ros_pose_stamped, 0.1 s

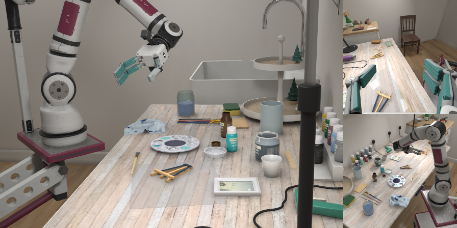R 428 -383 281, -81 -42 -40, -44 90 -6, 103. Camera -220 -1530 532, 54 80 -27, 82 -57 -4
pose: {position: {x: 0.4275, y: -0.3830, z: 0.2811}, orientation: {x: 0.171, y: -0.820, z: 0.147, w: 0.526}}
gripper: {position: 0.1025}

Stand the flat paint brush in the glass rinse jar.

pose: {position: {x: 0.4309, y: -0.3973, z: 0.2676}, orientation: {x: 0.197, y: -0.855, z: 0.126, w: 0.463}}
gripper: {position: 0.0966}
